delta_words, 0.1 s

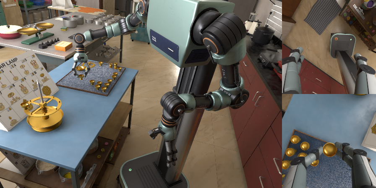R -336 628 1118, 7 94 -34, -98 0 -21, 27, tips 0 -22 145, 12 22 147, -12 23 147. L 153 615 529, 0 100 0, -43 0 90, 126, tips 0 75 145, 12 -74 147, -12 -74 147. Base. Camera 1526, 6 55 83, 99 -10 0

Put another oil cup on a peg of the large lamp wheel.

R left 26 up 16 near 54 cw 5 close 15t500508498i500492498m500494498 L right 0 B500500500
